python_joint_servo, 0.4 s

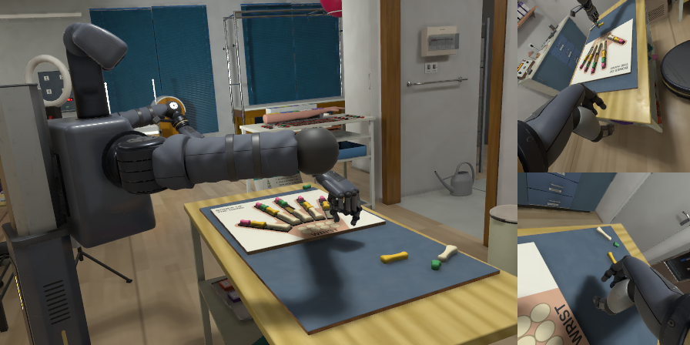R joints 92 45 -99 98 62 -107 129, 553 -313 77, 0 0 -100, 19 -98 0, 19, tips 15 23 124, 15 71 126, 6 43 74, -10 40 66, -21 39 60. L joints 97 70 -91 76 126 -83 -70, 520 410 162, 0 0 -100, -24 97 0, 20, tips 15 -23 125, 15 -71 126, 7 -44 74, -10 -41 66, -21 -39 60. Torso joints 548. Base. Camera -249 -1002 463, 59 77 -23, 78 -62 -8
right.servo_j([1.606, 0.792, -1.728, 1.715, 1.088, -1.862, 2.259])
right.gripper.move(0.019)
right.move_thumb(0.015, 0.023, 0.124)
right.move_index(0.015, 0.071, 0.126)
right.move_middle(0.006, 0.043, 0.074)
right.move_ring(-0.010, 0.040, 0.066)
right.move_little(-0.021, 0.039, 0.060)
left.servo_j([1.695, 1.224, -1.590, 1.334, 2.192, -1.444, -1.223])
left.gripper.move(0.020)
left.move_thumb(0.015, -0.023, 0.125)
left.move_index(0.015, -0.071, 0.126)
left.move_middle(0.007, -0.044, 0.074)
left.move_ring(-0.010, -0.041, 0.066)
left.move_little(-0.021, -0.039, 0.060)
torso.move(0.548)
base.move(0.000, 0.000, 0.000)

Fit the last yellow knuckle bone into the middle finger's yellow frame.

right.servo_j([1.575, 0.901, -1.708, 1.466, 1.141, -1.903, 2.348])
right.move_index(0.015, 0.071, 0.125)
right.move_middle(0.006, 0.043, 0.075)
right.move_little(-0.021, 0.039, 0.059)
left.servo_j([1.696, 1.223, -1.590, 1.331, 2.192, -1.446, -1.223])
left.move_thumb(0.015, -0.022, 0.125)
left.move_index(0.014, -0.072, 0.126)
left.move_middle(0.007, -0.043, 0.073)
left.move_ring(-0.010, -0.040, 0.065)
